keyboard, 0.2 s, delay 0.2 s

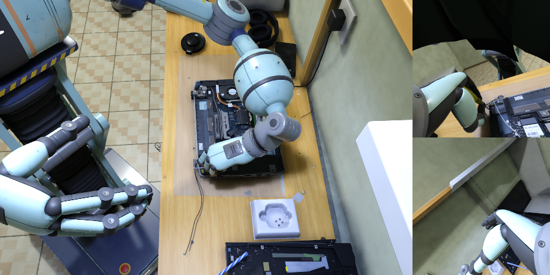R -104 322 184, 69 32 65, 67 8 -74, 96, tips 15 -12 123, 21 106 124, 4 106 125, -13 107 122. L 28 741 406, -17 98 13, 94 12 31, 1, tips 17 -34 106, 19 -57 107, 7 -44 70, -10 -41 61. Camera 814, 1 84 55, 100 -1 0

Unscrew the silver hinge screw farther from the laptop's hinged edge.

L> a5 f1 w3 k3 l4 x1 thumb 0 -1 -1 index 1 1 -1 middle 0 0 -1 ring 0 0 -1
